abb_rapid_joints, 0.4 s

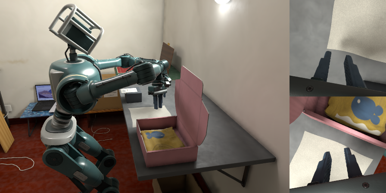R joints 111 15 -111 90 -74 88 -56, 460 -77 120, -1 -23 -97, -82 -56 14, 27. L joints 88 28 -85 77 87 -93 -41, 544 144 87, 0 -1 -100, -100 0 0, 27. Torso joints 311. Base. Camera 160 -1149 666, 19 90 -40, 98 -20 0
T_ROB_R: MoveAbsJ [111.2,15.4,-110.9,90.2,-73.6,88.5,-55.9], vmax, fine, tool0;
T_ROB_R: g_MoveTo 26.7;
T_ROB_L: MoveAbsJ [87.9,28.2,-84.9,77.4,87.5,-93.3,-41.1], vmax, fine, tool0;
T_ROB_L: g_MoveTo 27.4;
Set_torso [310.9];
Set_base [0.0,0.0,0.0];

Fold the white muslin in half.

T_ROB_R: MoveAbsJ [108.8,8.6,-114.2,79.2,-74.9,89.9,-45.8], vmax, fine, tool0;
T_ROB_L: MoveAbsJ [87.0,27.6,-85.2,75.9,86.7,-92.2,-42.1], vmax, fine, tool0;
